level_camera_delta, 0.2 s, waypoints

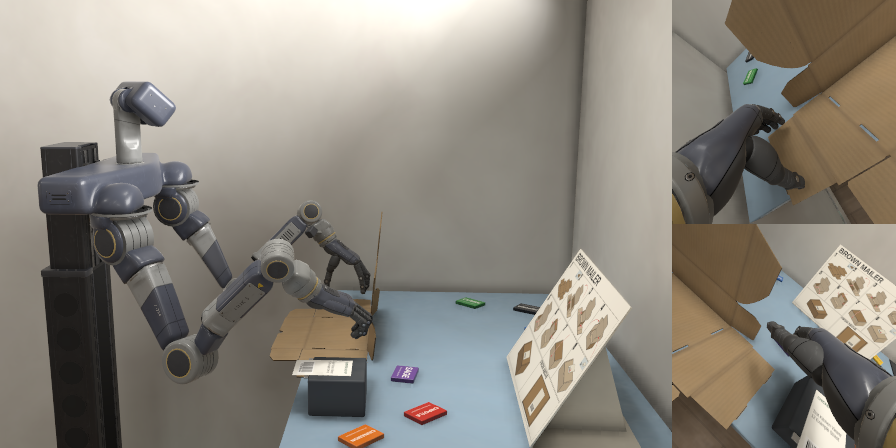R 2 538 1465, 6 98 20, 97 -10 22, 0, tips 71 85 88, 22 85 113, 5 86 113, -13 80 107, -32 69 92. L 22 583 1985, -4 100 -4, -98 -3 18, 90, tips 15 6 124, 21 -100 125, 4 -100 125, -12 -100 122, -28 -100 105. Base. Camera 1486, 0 20 98, 100 1 0

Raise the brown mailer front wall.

R500500500500500500578t465417536i499519512m499517512r500520514l502523512 L500500500500500500501t500500500i500500500m500500499r500500500l500500500
